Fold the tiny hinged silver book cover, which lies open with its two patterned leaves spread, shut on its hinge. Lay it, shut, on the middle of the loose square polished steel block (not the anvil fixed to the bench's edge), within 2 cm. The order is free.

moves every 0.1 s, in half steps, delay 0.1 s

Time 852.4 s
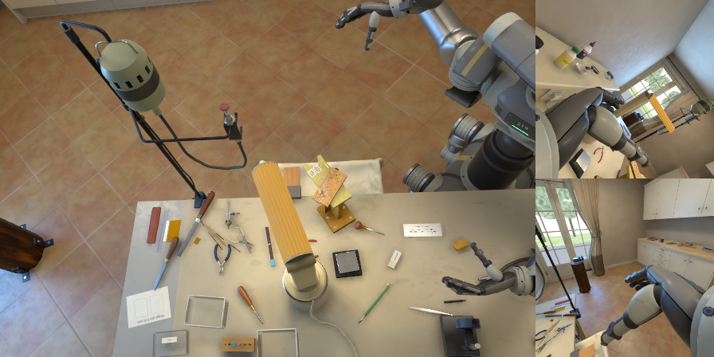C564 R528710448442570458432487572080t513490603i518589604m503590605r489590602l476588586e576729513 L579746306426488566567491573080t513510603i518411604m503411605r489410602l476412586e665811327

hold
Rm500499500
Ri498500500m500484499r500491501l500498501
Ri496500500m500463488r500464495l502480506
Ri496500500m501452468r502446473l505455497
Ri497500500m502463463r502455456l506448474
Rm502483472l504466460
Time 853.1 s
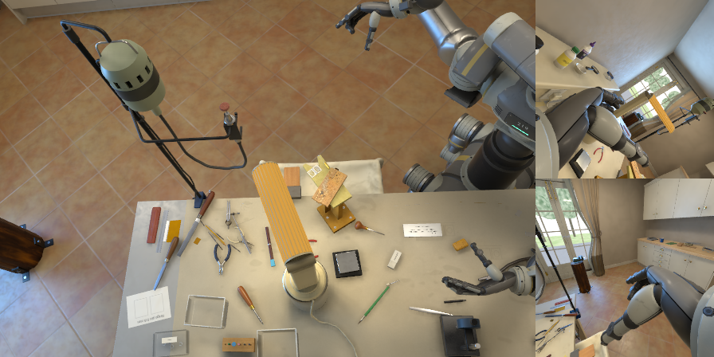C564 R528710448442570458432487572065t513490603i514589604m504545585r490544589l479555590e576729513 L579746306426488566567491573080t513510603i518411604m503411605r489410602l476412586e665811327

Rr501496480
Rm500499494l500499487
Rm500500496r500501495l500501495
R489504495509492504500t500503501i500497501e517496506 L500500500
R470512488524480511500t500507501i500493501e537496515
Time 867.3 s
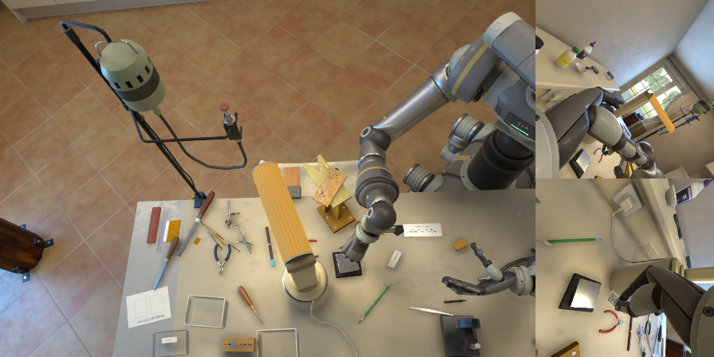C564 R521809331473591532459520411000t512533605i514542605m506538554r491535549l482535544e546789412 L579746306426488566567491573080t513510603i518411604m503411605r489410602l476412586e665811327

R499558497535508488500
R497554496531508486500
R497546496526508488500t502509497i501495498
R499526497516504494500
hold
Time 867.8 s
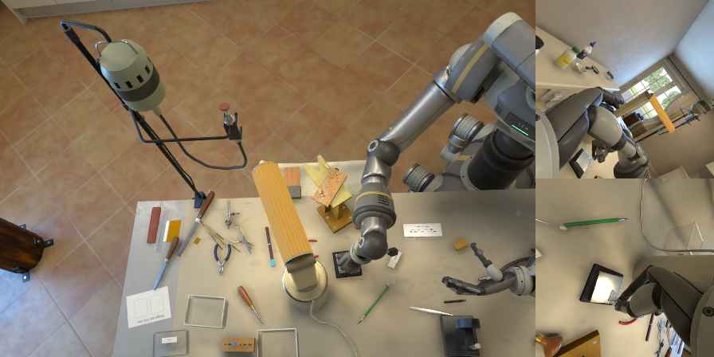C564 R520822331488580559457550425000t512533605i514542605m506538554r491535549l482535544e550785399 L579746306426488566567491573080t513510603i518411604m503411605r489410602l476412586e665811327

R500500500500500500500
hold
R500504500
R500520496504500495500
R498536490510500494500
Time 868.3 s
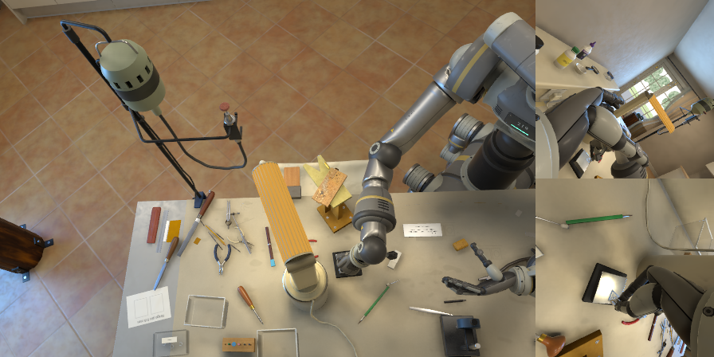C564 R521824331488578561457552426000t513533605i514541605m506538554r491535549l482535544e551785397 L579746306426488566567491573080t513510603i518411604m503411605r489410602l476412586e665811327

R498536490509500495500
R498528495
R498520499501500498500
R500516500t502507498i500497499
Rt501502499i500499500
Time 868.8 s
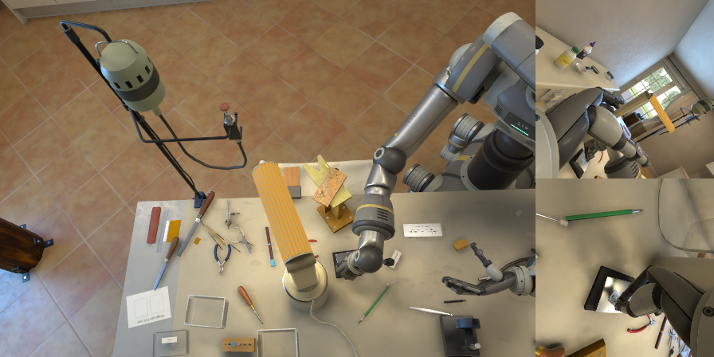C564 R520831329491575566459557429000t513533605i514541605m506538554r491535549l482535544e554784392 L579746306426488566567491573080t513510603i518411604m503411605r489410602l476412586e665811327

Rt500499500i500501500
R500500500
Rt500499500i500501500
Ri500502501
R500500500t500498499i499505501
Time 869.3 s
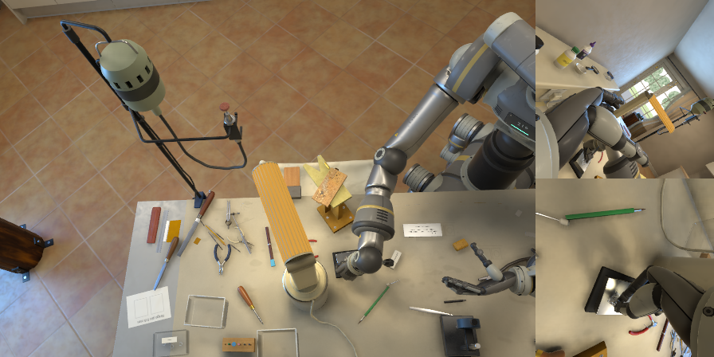C564 R520833329492575566459557429000t512530605i514541605m506538554r491535549l482535544e554784392 L579746306426488566567491573080t513510603i518411604m503411605r489410602l476412586e665811327

Rt500495499i498511501m500499502r500500501l500500501
Rt500491499i498514500m500500505r500498503l500499503
Rt501494500i499511500m500499506
Rt500498500i499509499m500500505r500498503l500500503
Rt500502500i499507499m500500502r500500502l500500502
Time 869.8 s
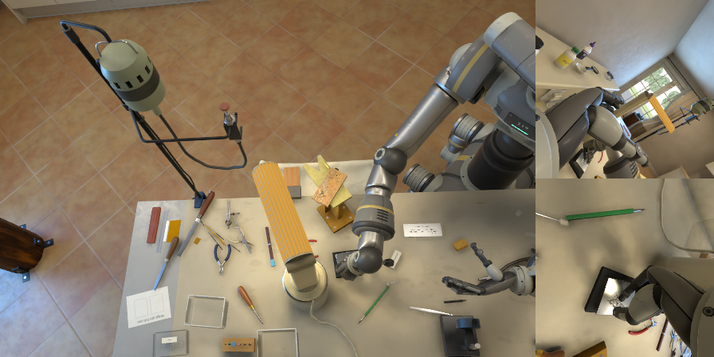C564 R520832329492575566459557429007t512523604i513549605m506537558r491534551l482534546e554784392 L579746306426488566567491573080t513510603i518411604m503411605r489410602l476412586e665811327

Rt500503500i499506500m500500502r500500502
Ri499506501r500500502l500500501
Rl500500501
Ri499506502m500500501r500500502
hold
Rr500501501
R500502500498504504500i499506502l501499501
R497502501492512512500
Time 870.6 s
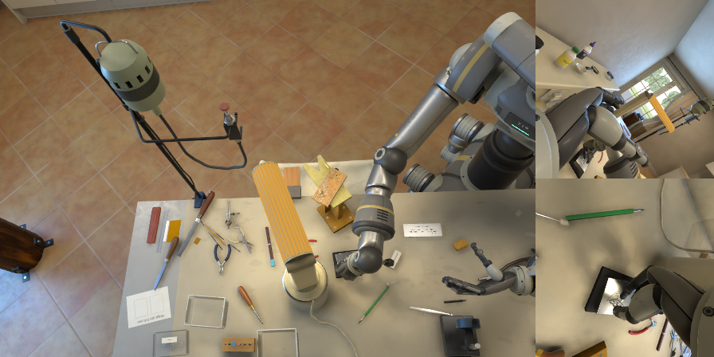C564 R520832329492575565459557429006t513526604i513552604m506537562r491533555l482534549e554784392 L579746306426488566567491573080t513510603i518411604m503411605r489410602l476412586e665811327

R496500500488518521500
R495500502486522524500
R496498500486522524500
R496500500486522524500i500503501
R496500498485520526500i500501500
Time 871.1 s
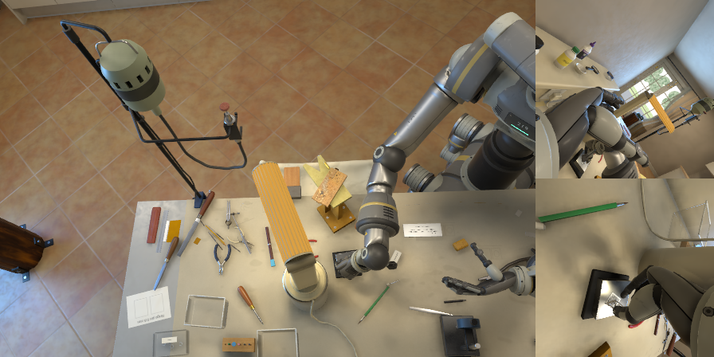C564 R519832329488580559440542432008t513526604i512556606m506537562r492534556l482533550e554788396 L579746306426488566567491573080t513510603i518411604m503411605r489410602l476412586e665811327

R496500498486520529500i500498500
R497502496486518529500i500497499
R495504496486518529500i500497499
R495504496488516530500i500497499
R499506497488514530500e506506501
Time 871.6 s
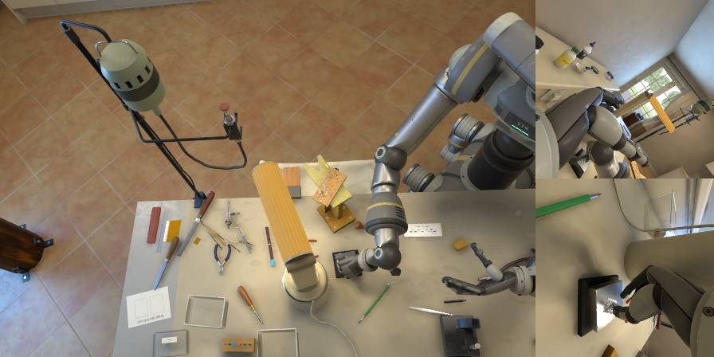C564 R518832328478583551421515441007t513526604i513554606m506537562r492534556l482533550e556791398 L579746306426488566567491573080t513510603i518411604m503411605r489410602l476412586e665811327

R501506498486514529500i500499500
R499506497486512529500
R501506498491508524500
R500506500496504514500
R499506502498502504500t503501500
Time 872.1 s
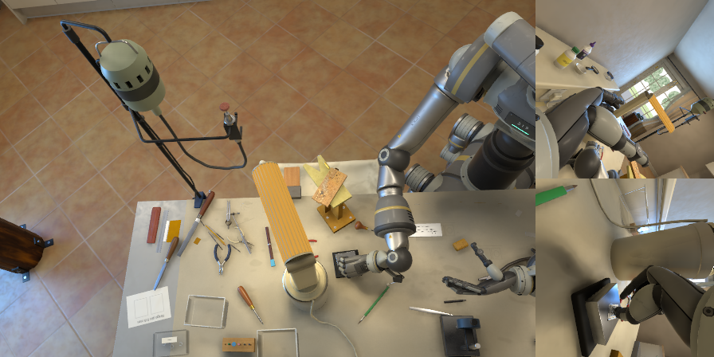C564 R517833327462580546414488450007t510525604i513553605m506537562r492534556l482533550e559793398 L579746306426488566567491573080t513510603i518411604m503411605r489410602l476412586e665811327

Rt504501500
R500506500t505500501
hold
Rt506500501
R499500502t507500500
R499482502
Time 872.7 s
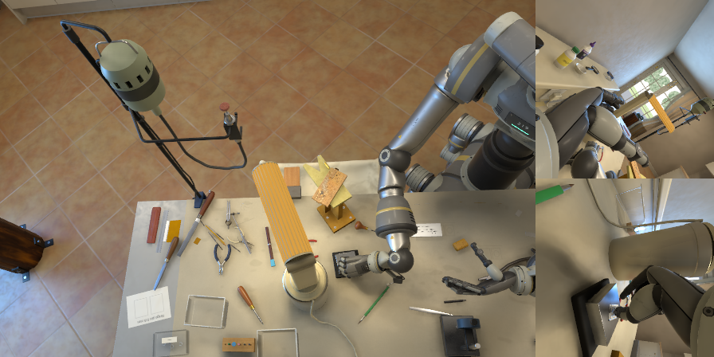C564 R517833327461580545414485451006t509526605i513553605m506537562r492534556l482533550e559794398 L579746306426488566567491573080t513510603i518411604m503411605r489410602l476412586e665811327

R499460502498498499500t507500500
R502442505488492501500t501500500
R506438511478488501500t497500500
R508444517472484502500
R510450516470482503500
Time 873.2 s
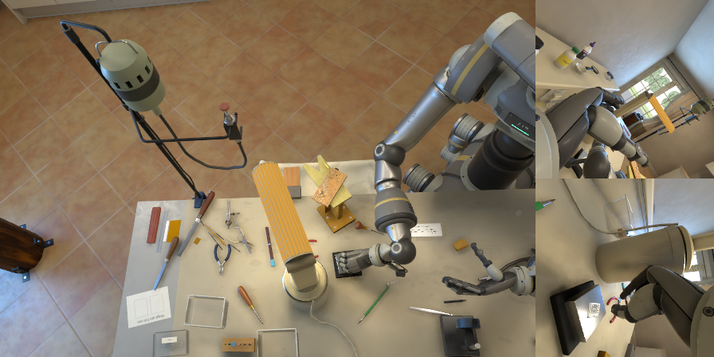C564 R518822328458583536417481448006t516526605i513553605m506537562r492534556l482533550e555794404 L579746306426488566567491573080t513510603i518411604m503411605r489410602l476412586e665811327

R510456516470482503500e476506564
R509454518468484503500
R509456518468484503500
R510456516468482503500
R510456516467482504500
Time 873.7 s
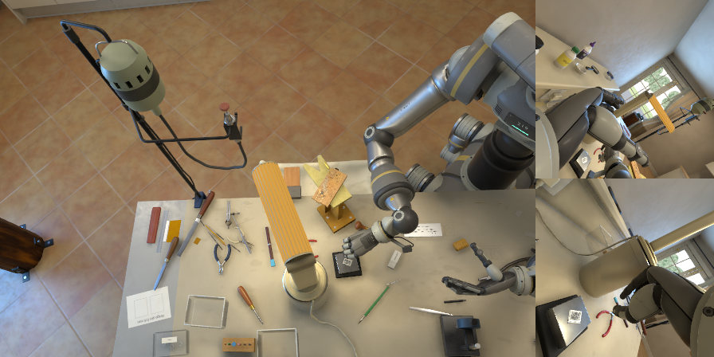C564 R520810331453588504426463444006t513526604i513553605m506537562r492534556l482533550e549796421 L579746306426488566567491573080t513510603i518411604m503411605r489410602l476412586e665811327

R510456516467484504500
R508456517470484503500
R508456517470482503500e488492558
R508456515467482504500e490490559
R508458515467482504500
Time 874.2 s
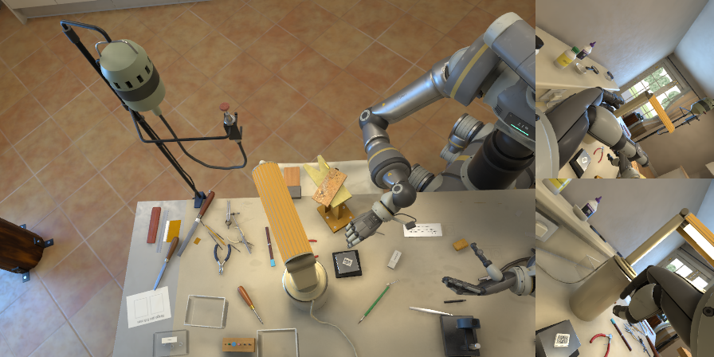C564 R523798335452583471437444446006t513526604i513553605m506537562r492534556l482533550e547796436 L579746306426488566567491573080t513510603i518411604m503411605r489410602l476412586e665811327

R508460515470484503500
R507466514474486503500
R503480508484492501500
hold
hold
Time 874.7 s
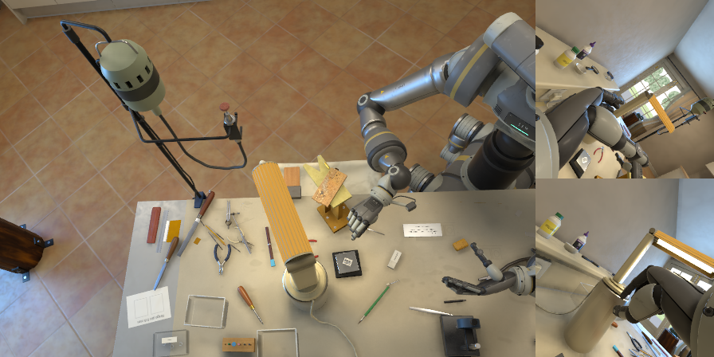C564 R525788337455571446445430454006t513526604i513553605m506537562r492534556l482533550e547794448 L579746306426488566567491573080t513510603i518411604m503411605r489410602l476412586e665811327

hold
hold
hold
hold
hold
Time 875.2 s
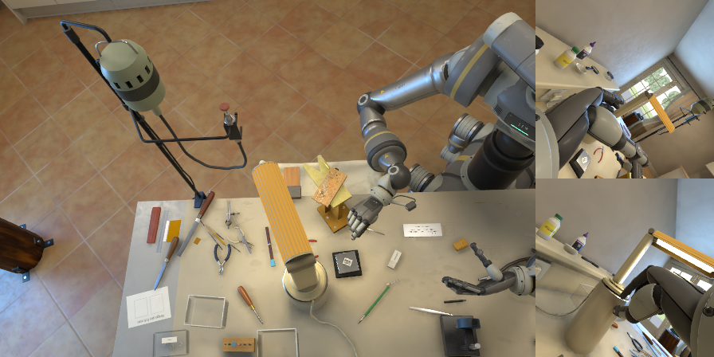C564 R525788337455571446445430454006t513526604i513553605m506537562r492534556l482533550e547794448 L579746306426488566567491573080t513510603i518411604m503411605r489410602l476412586e665811327

hold
hold
hold
hold
hold
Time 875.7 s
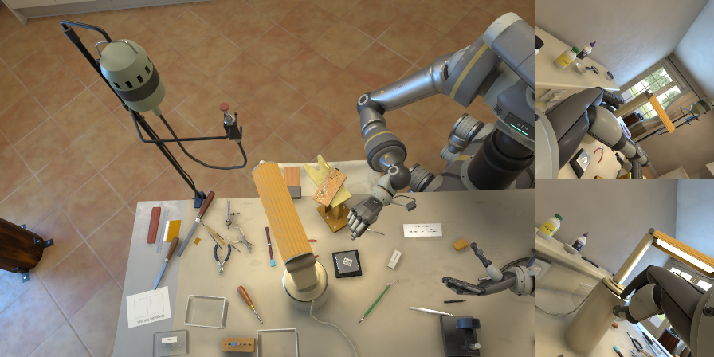C564 R525788337455571446445430454006t513526604i513553605m506537562r492534556l482533550e547794448 L579746306426488566567491573080t513510603i518411604m503411605r489410602l476412586e665811327

done
